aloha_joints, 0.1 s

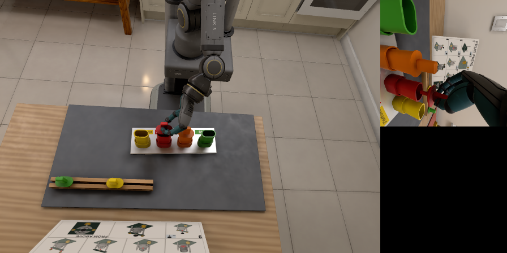R joints -27 5 -20 124 -87 36 55, 502 -76 155, 10 -74 -67, 99 11 4, 7, tips 13 30 104, 20 50 105, 5 49 105. Torso joints 495. Base. Camera 805 -59 782, -44 8 -90, -2 100 10
[-0.467, 0.094, -0.346, 2.156, -1.516, 0.627, 0.958, 0.08, 0.013, 0.030, 0.104, 0.020, 0.050, 0.105, 0.005, 0.049, 0.105, 0.495, 0.000, 0.000, 0.000]

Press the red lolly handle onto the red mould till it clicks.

[-0.465, 0.126, -0.350, 2.184, -1.601, 0.610, 1.068, 0.00, 0.015, 0.050, 0.096, 0.019, 0.041, 0.101, 0.004, 0.041, 0.100, 0.495, 0.000, 0.000, 0.000]
